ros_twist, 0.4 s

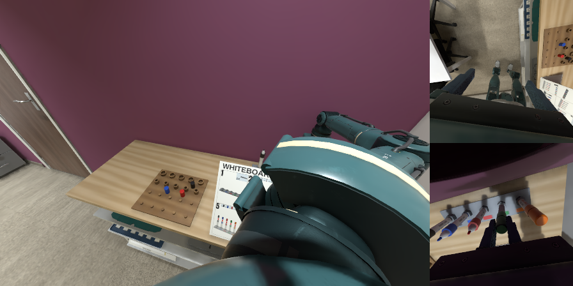R 47 -768 158, 1 0 -100, -94 -35 -1, 21. L 393 140 443, 0 0 -100, 0 -100 0, 110. Base. Head -52 36. Camera 83 -69 630, 50 -64 -59, -79 -62 0

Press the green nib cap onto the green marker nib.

right_twist: {linear: {x: -0.001, y: 0.000, z: 0.001}, angular: {x: 0.00, y: 0.01, z: 0.00}}
right_gripper: {position: 0.038}
left_twist: {linear: {x: 0.000, y: 0.000, z: 0.000}, angular: {x: 0.00, y: 0.00, z: 0.00}}
left_gripper: {position: 0.110}
cmd_vel: {linear: {x: 0.000, y: 0.000}, angular: {z: 0.000}}
head: {pan: 0.00, tilt: 0.00}
